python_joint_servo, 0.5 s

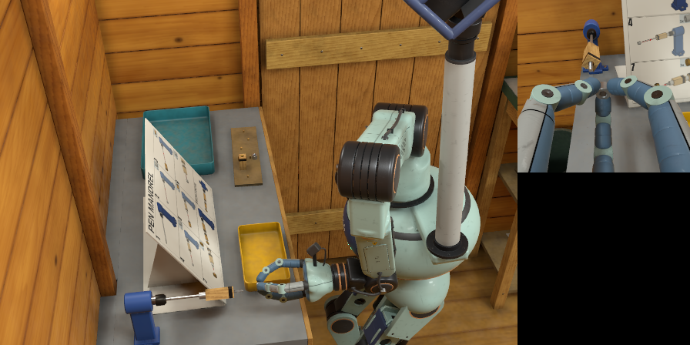R joints -66 59 138 -110 98 -41, 327 238 122, 100 -6 -7, -8 -83 -54, 9, tips 0 -13 146, 10 6 146, -11 6 146. Torso joints 303. Base. Camera 406 1198 1219, -6 -77 -63, -99 10 -3
arm.servo_j([-1.151, 1.028, 2.410, -1.912, 1.707, -0.708])
arm.gripper.move(0.009)
arm.move_thumb(0.000, -0.013, 0.146)
arm.move_index(0.010, 0.006, 0.146)
arm.move_middle(-0.011, 0.006, 0.146)
torso.move(0.303)
base.move(0.000, 0.000, 0.000)

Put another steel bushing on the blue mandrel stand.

arm.servo_j([-1.112, 1.070, 2.386, -1.995, 1.805, -0.755])
arm.gripper.move(0.000)
arm.move_thumb(0.000, -0.001, 0.140)
arm.move_index(-0.003, -0.002, 0.137)
arm.move_middle(0.004, -0.003, 0.137)
